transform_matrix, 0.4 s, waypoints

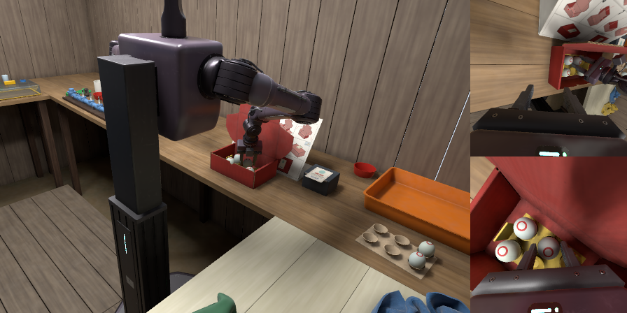R 485 20 46, 23 20 -95, 67 -74 0, 48. L 447 271 199, 0 -50 -87, 1 -87 50, 60. Base. Camera -549 -746 698, 70 57 -44, 65 -75 6
right matrix: 0.707 0.669 0.230 0.485 0.637 -0.743 0.204 0.020 0.307 0.002 -0.952 0.046; gripper: 0.048
left matrix: 1.000 0.009 0.000 0.447 0.008 -0.865 -0.501 0.271 -0.005 0.501 -0.865 0.199; gripper: 0.060
base: 0.000 0.000 0.000

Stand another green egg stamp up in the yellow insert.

right matrix: 0.706 0.670 0.229 0.485 0.637 -0.743 0.206 0.020 0.309 0.001 -0.951 0.076; gripper: 0.053
left matrix: 1.000 0.009 0.002 0.447 0.008 -0.869 -0.495 0.271 -0.003 0.495 -0.869 0.199
base: 0.000 0.000 -0.001
